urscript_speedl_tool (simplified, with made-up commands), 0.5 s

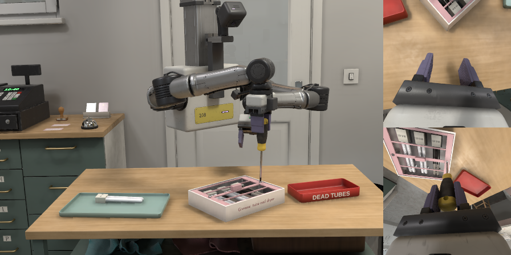R 202 275 1353, -1 100 0, 59 0 80, 31. L 194 370 1553, -19 76 -62, -96 -1 28, 56. Base. Camera 496, -1 19 98, 100 3 0

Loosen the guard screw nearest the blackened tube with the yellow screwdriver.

right: speedl(in_tool([0.002, -0.001, -0.017, 0.00, 0.00, 0.78]), a=5)
right: rq_move(197)
left: speedl(in_tool([0.000, 0.000, 0.000, 0.00, 0.00, 0.00]), a=5)
left: rq_move(102)
set_base([0.000, 0.000, 0.000])
